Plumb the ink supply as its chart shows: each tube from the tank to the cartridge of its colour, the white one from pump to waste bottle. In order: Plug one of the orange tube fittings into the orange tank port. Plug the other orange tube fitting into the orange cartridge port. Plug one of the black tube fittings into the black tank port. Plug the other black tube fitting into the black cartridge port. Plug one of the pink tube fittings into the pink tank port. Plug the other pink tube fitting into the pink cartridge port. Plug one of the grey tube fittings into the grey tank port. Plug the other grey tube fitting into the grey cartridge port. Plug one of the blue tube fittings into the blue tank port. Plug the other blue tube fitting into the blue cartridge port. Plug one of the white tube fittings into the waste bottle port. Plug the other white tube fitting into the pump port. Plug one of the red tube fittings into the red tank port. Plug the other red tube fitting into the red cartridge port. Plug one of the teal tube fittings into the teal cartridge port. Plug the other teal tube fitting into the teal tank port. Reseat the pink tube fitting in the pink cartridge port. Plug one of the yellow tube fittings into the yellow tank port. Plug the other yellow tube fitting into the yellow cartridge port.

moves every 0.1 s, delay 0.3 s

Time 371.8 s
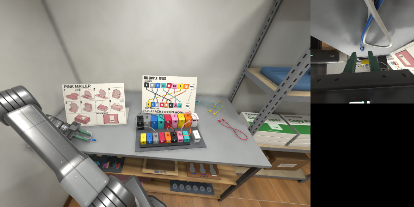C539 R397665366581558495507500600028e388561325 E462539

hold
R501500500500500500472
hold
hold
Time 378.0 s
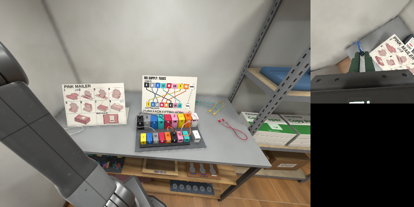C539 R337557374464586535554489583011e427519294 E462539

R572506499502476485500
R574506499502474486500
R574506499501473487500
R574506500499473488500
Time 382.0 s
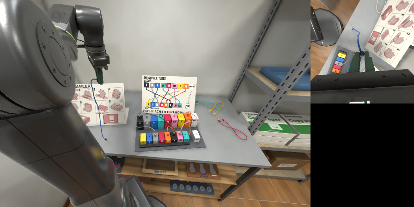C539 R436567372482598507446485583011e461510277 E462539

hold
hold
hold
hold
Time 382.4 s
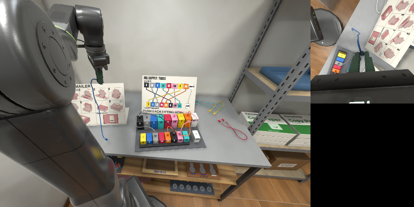C539 R436567372482598507446485583011e461510277 E462539

hold
hold
hold
hold
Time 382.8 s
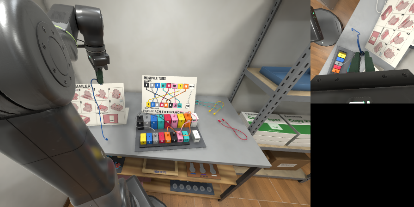C539 R436567372482598507446485583011e461510277 E462539

hold
R505501502
R513503505
R524510510
R532519513499500499500
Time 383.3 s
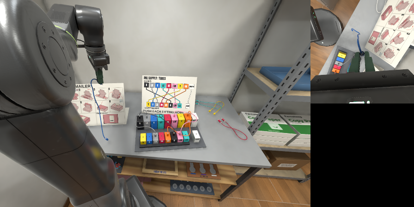C539 R437567372482598507446485583011e461510277 E462539

R533535513494500499500
R533548513489499498500
R538551515486498499500
R544546517487498501500
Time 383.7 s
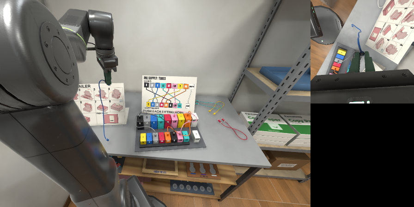C539 R446571376483598506446486583011e461510280 E462539

R547543517489497503500
R547541517490496505500
R547541518491494507500
R546542519492493508500
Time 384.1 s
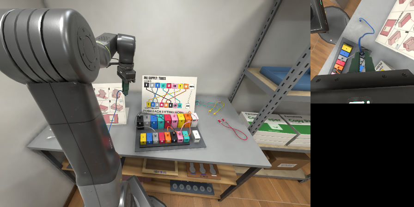C539 R462591382482598488444500583011e461514299 E462539

R544543520494493509500
R543544520496494509500
R540546519497494509500
R534547516497494509500
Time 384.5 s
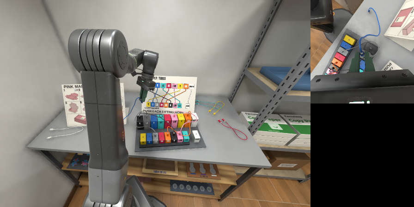C539 R485612391473592471436505577011e473527329 E462539

R517544506495494508500
R501538496494495506500
R492523489496497504500
R491509488498499501500
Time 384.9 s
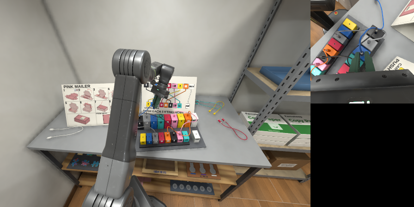C539 R500632398463585463429500571011e484543346 E462539

R494501492499499500500
hold
R500499499
hold
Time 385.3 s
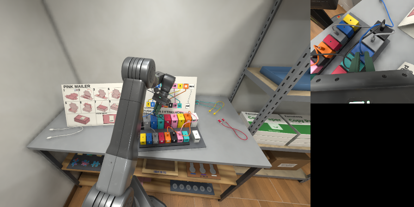C539 R498640395461581457426501568011e484545349 E462539

hold
hold
R499502498
R498504497500500501500
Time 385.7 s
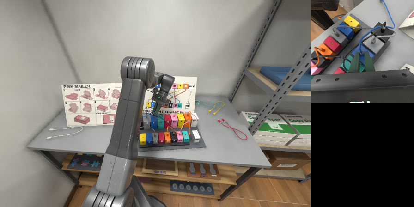C539 R498640395461581456426501567011e484545349 E462539

R498506497
R499507498
R500509499
R500510499
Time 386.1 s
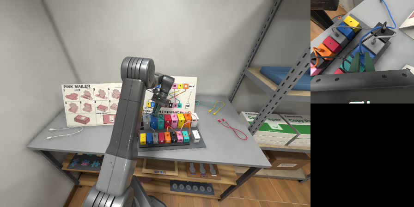C539 R497642394460581456426500567011e484546349 E462539

R500510499
R500510499
R500507499
R500506499
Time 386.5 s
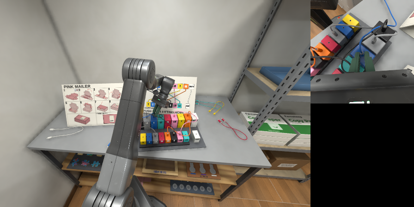C539 R497644394460580456426500567011e484547351 E462539

R500502499
R500499499
R500498499
hold
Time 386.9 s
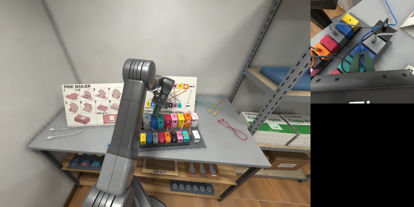C539 R497645394459580456426500567011e485547351 E462539

hold
R500498499500500499510
hold
R500498499500500500500
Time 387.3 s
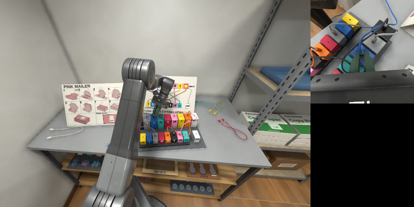C539 R497645394460580456426500567011e484547350 E462539

hold
hold
hold
R501497500
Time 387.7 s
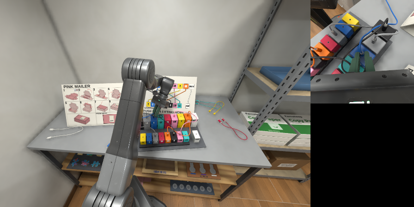C539 R497645394460581456426500567019e484547350 E462539

R502492501
R504482503501502499507
R505471506502505497500
R502458504503511493500
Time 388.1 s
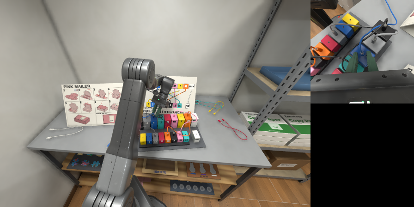C539 R497644394460581456426500567021e484547350 E462539

R496448500504519489500
R491441496505526488500
R487439492504531488500
R481442489503535489500
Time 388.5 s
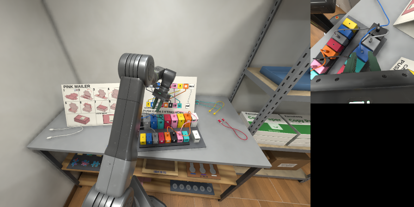C539 R498630396462585463435504576028e483541345 E462539

R473447485502538490500
R463455480499539493500
R455466475496540496500
R449479472493540498500
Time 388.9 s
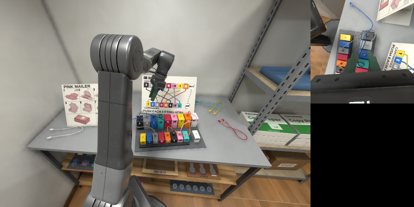C539 R490603393466593488485507599028e473521318 E462539

R445489470491541500500
R444498469488541502500
R444507469485540503500
R448519471482540502500
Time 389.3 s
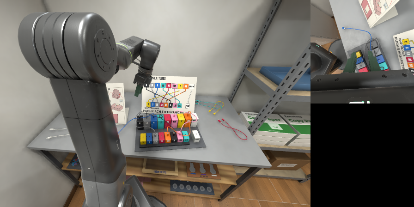C539 R469592382467594500543515589028e465513295 E462539

R453532475479540501500
R462542480476540500500
R472550485474540498500
R481556490473540495500
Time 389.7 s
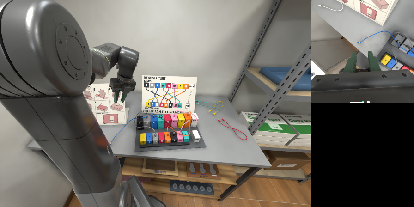C539 R449598372464593499580531551028e462511286 E462539

R486559492473539493500
R488560493474536491500
R489560493476532490500
R490556494479526490500
